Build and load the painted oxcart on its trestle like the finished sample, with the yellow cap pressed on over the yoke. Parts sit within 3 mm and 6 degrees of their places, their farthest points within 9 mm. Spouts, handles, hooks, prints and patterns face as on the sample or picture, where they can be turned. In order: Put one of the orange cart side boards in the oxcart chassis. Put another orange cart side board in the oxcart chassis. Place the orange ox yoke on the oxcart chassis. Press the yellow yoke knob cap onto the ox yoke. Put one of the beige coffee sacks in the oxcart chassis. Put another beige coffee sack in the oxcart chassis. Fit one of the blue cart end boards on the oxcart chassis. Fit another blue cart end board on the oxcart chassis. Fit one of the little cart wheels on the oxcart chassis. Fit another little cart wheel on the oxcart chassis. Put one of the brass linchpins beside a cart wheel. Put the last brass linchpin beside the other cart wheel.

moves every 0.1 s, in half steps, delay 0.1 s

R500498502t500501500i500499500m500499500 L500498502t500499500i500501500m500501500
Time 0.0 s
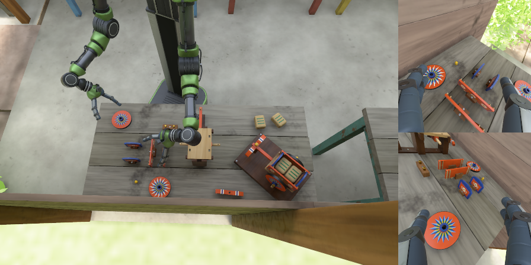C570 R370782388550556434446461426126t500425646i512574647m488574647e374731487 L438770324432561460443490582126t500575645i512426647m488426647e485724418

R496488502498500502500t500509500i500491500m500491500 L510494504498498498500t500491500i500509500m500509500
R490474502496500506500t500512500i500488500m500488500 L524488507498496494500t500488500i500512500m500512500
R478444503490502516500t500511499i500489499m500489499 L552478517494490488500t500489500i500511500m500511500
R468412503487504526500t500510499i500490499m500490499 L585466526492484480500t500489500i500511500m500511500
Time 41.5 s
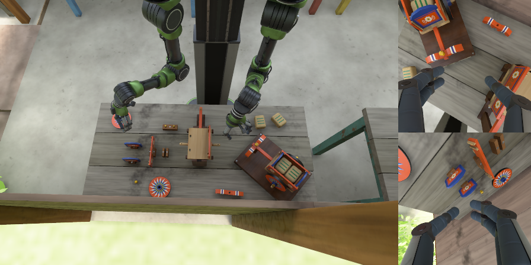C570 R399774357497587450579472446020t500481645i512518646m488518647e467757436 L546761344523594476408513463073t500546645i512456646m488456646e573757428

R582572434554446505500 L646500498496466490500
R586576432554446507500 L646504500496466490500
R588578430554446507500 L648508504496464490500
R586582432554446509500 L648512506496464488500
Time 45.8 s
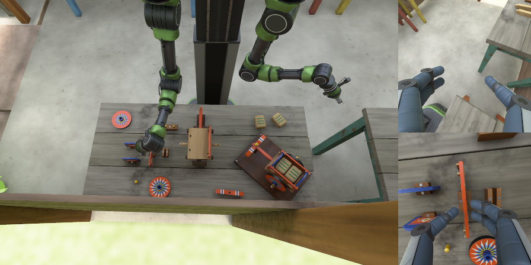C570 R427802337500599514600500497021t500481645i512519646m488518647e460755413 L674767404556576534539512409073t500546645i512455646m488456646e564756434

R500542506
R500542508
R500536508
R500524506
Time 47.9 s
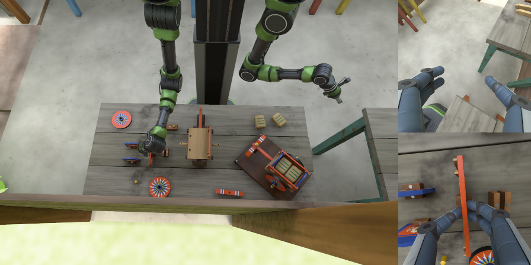C570 R427810338500599513600500498002t500491644i512510646m488510646e460755415 L674767404556576534539512409073t500546645i512455646m488456646e564756434

R504430504490510496500
R510430506476524491500
R518436508462536485500
R524442509454546481500
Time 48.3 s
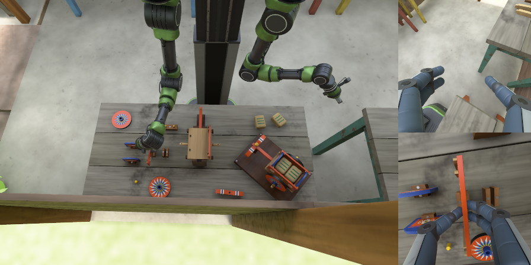C570 R428800338504600505599497490002t500491644i512510646m488510646e460755416 L674767404556576534539512409073t500546645i512455646m488456646e564756434

R528446511451552479500
R532448509451556477500
R534452509451558475500
R538454509455558473500
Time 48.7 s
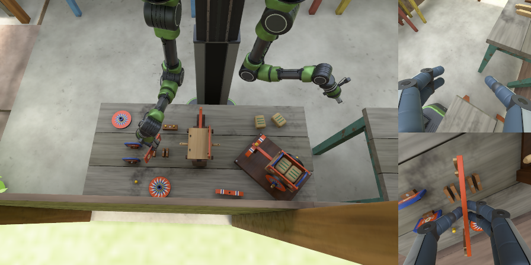C570 R433792338512596476592480465002t500491644i512510646m488510646e462757425 L674767404556576534539512409073t500546645i512455646m488456646e564756434

R540456511457560471500
R542456511461560469500
R544458511463562469500
R546460511467562467500
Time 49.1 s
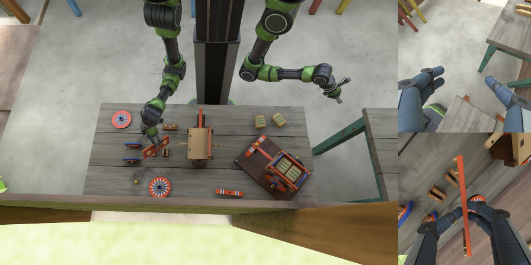C570 R439785339514585450571456445002t500491644i512510646m488510646e464757435 L674767404556576534539512409073t500546645i512455646m488456646e564756434

R548462511469564465500
R550464511473564465500
R550466509475566463500
R552468509479566460500
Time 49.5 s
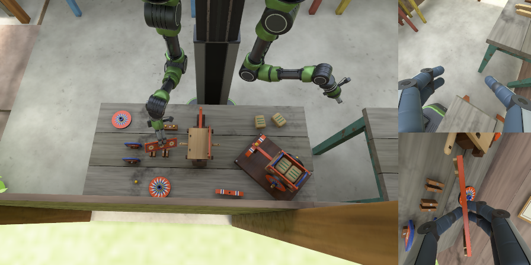C570 R447778340508573432540436435002t500491644i512510646m488510646e466756444 L674767404556576534539512409073t500546645i512455646m488456646e564756434

R552470509483566460500
R552472509487566458500
R554474509491566458500t500521489m500481491
R552478509495566456500
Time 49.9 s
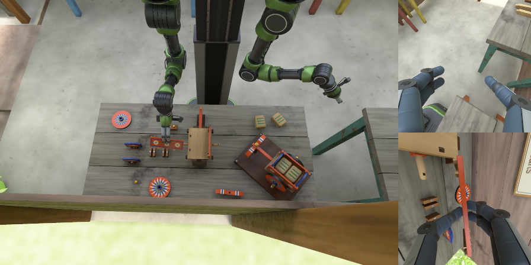C570 R455773341496566425500425434002t500491644i512510646m488510646e465755450 L674767404556576534539512409073t500546645i512455646m488456646e564756434

R554478509499566456500
R552482507503566454500
R552484507507564454500
R550488505511564454500
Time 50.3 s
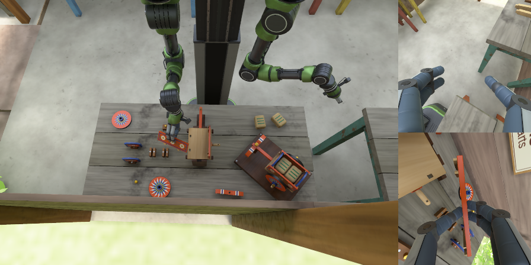C570 R464770342485568428459430442002t500491644i512510646m488509646e463755451 L674767404556576534539512409073t500546645i512455646m488456646e564756434

R548492507513562454500
R546496505519562456500
R544500505523560453500
R542504505527558455500
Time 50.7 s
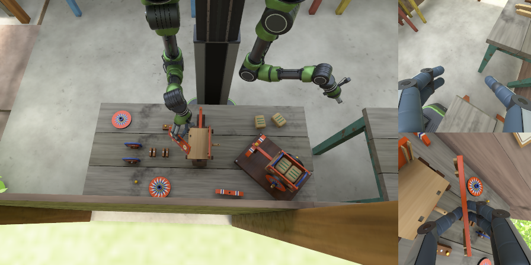C570 R472769342480578440425448458002t500491644i512510646m488509646e462756446 L674767404556576534539512409073t500546645i512455646m488456646e564756434

R538508505529558455500
R534512503533556455500
R532516503537554455500
R528520501541550457500
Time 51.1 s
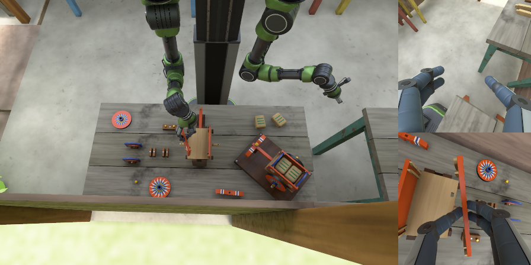C570 R478771343484590460406475479002t500491644i512510646m488509646e463757438 L674767404556576534539512409073t500546645i512455646m488456646e564756434

R524526503541546461500
R516532504533534469500
R510534502522522479500
R504526502
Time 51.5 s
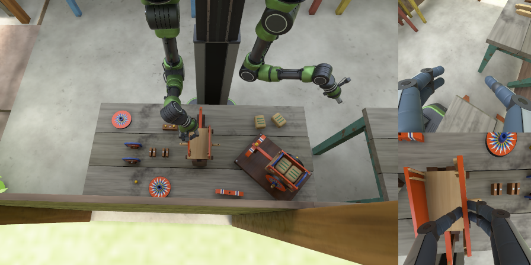C570 R482776344497598483400497499002t500491644i512510646m488509646e463757432 L674767403556576534539512409073t500546645i512455646m488456646e564756434

hold
hold
hold
hold
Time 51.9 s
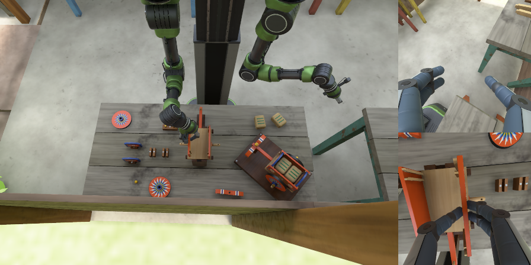C570 R483779344499599486400500503002t500491644i512510646m488510646e463757432 L674767404556576534539512409073t500546645i512455646m488456646e564756434

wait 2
R500500502500502502500
R500504502500502504500
R500506502502502508500
R502508502502502508500t500520490i500481491
